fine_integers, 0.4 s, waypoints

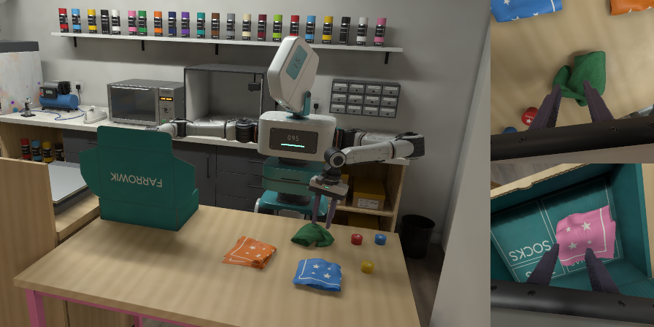R 412 -508 90, 1 3 -100, 42 91 3, 51. L 413 165 88, -2 -8 -100, -24 -97 8, 43. Base. Camera 1767 224 747, -92 -24 -32, -27 96 4
41245,-50804,9038,-6749,-30663,-536,5101,41348,16517,8808,30345,-3689,-91,4345,0,0,0

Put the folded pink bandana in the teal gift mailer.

42579,-52759,4818,-3289,-31245,-1061,4801,41373,16535,8779,30348,-3689,-95,4345,7,2,1
